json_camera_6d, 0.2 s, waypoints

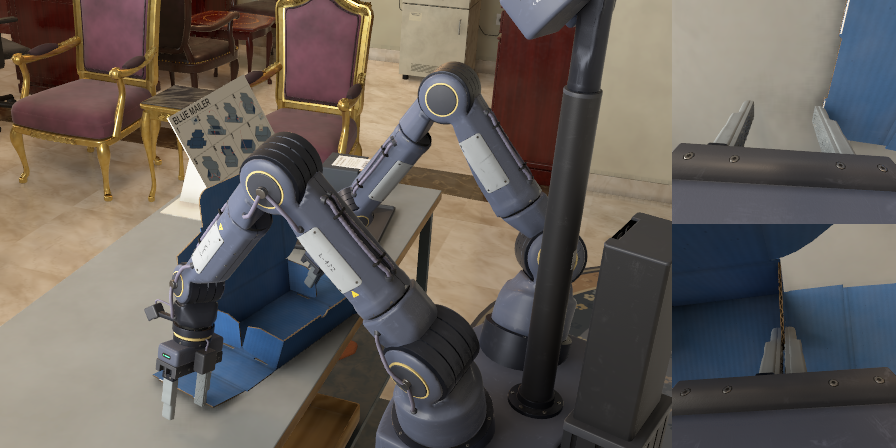R -50 119 1791, -38 66 65, 61 -34 71, 2. L -258 308 1443, -15 95 26, 58 -13 81, 64. Base. Camera 945, 2 -90 -44
{"right": {"position": [-0.050, 0.119, 1.791], "rotation": [-0.691, -0.668, 0.278, 0.615, -0.340, 0.711], "gripper": 0.002}, "left": {"position": [-0.258, 0.308, 1.443], "rotation": [-0.805, -0.268, 0.530, 0.576, -0.131, 0.807], "gripper": 0.064}, "base": [0.000, 0.000, 0.000]}

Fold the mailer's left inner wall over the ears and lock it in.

{"right": {"position": [-0.050, 0.126, 1.790], "rotation": [-0.712, -0.644, 0.281, 0.596, -0.342, 0.727], "gripper": 0.000}, "left": {"position": [-0.254, 0.291, 1.445], "rotation": [-0.802, -0.275, 0.530, 0.580, -0.146, 0.801], "gripper": 0.066}, "base": [0.000, 0.000, 0.000]}
